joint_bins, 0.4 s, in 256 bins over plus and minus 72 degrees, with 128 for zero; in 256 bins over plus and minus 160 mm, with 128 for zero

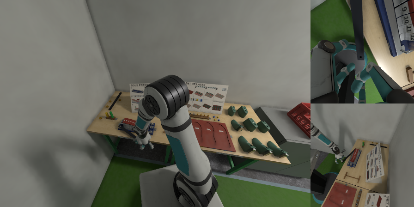R joints -28 26 133 -17 19 148, 413 161 837, 9 -6 -99, -24 -97 4, 86, tips 0 -66 146, -20 7 95, 13 18 146, -39 53 146, -27 -9 146. Torso joints 683. Base. Camera 22 169 1634, 70 -16 -69, -23 -97 0

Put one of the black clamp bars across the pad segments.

128 138 127 111 119 145 139 128 128 128 128 128 128 128 128 128 128 128 128 128 128 128 128 128 128 128
